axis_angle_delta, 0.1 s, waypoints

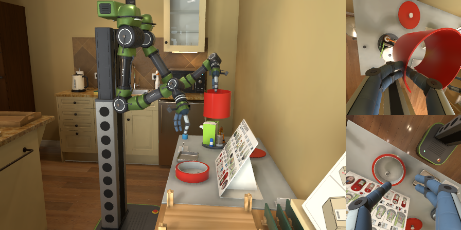R 378 -355 233, 0 -1 -100, -56 83 -1, 49, tips 0 -34 146, 12 33 147, -12 32 147. L 566 101 380, 3 -30 -95, 3 -95 30, 0, tips 0 7 145, 12 -7 146, -12 -7 146. Base. Camera 474 -1810 656, -10 97 -23, 99 10 1

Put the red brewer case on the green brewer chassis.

right position: 0.0 0.0 0.0; rotation: 0.97 -0.25 0.04 0.1; gripper: 4.9; thumb: 0.0 0.0 0.0; index: 0.0 0.0 0.0; middle: 0.0 0.0 0.0
left position: 0.0 0.0 0.0; rotation: 0.59 0.79 0.17 0.3; thumb: 0.0 -2.9 -1.9; index: 0.0 2.3 -1.3; middle: 0.0 2.3 -1.2
base: 0.0 6.0 -0.2
